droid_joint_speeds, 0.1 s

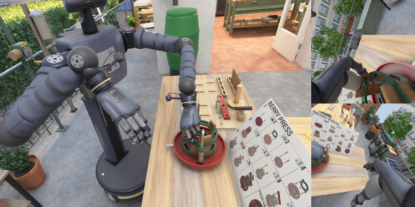R joints 74 57 -44 111 -115 97 -139, 538 -290 386, 0 0 -100, 100 0 0, 96, tips 15 -12 123, 21 106 124, 4 106 125, -13 107 122, -28 104 102. L joints 82 19 -98 82 71 -34 -18, 623 -48 161, 42 3 -91, -15 99 -4, 5, tips 15 -35 124, 24 -54 126, 6 -55 126, -11 -43 56, -22 -42 51. Torso joints 738. Base. Camera 842 -534 745, -51 62 -59, 81 58 -10

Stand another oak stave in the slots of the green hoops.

[0.00, 0.00, 0.00, -0.01, 0.00, 0.00, -0.01, 0.00, 0.000, 0.000, 0.000, 0.000, 0.000, 0.000, 0.000, 0.000, 0.000, 0.000, 0.000, 0.000, 0.000, 0.000, 0.000, -0.01, -0.01, 0.00, -0.03, 0.02, 0.01, -0.03, 1.00, -0.015, 0.115, 0.035, 0.015, -0.065, 0.025, 0.009, -0.055, 0.025, 0.000, 0.000, 0.000, 0.000, 0.000, 0.000, 0.000, 0.000, 0.000, 0.00]
